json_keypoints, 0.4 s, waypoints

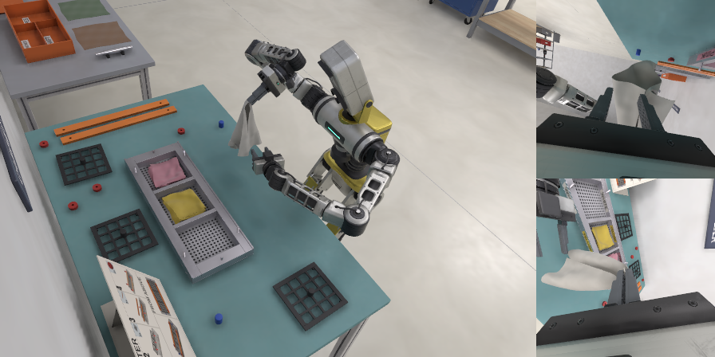R 406 -156 381, 82 0 -58, 58 0 82, 2. L 389 -96 174, -23 -94 -24, 97 -24 0, 44. Base. Camera 1074 847 1267, -42 -54 -73, -84 53 9
{"right": {"points": [307.6, -156.5, 450.2, 399.3, -156.4, 372.0, 412.2, -156.3, 390.3]}, "left": {"points": [416.6, 17.3, 202.9, 420.0, -103.5, 174.1, 357.9, -88.3, 174.3]}, "base": [0.0, 0.0, 0.000]}

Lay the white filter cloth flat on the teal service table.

{"right": {"points": [307.4, -156.4, 450.2, 399.9, -156.2, 373.1, 411.4, -156.2, 389.6]}, "left": {"points": [421.7, 10.7, 201.1, 425.4, -110.0, 172.4, 363.2, -95.0, 172.5]}, "base": [0.1, 0.0, 0.000]}
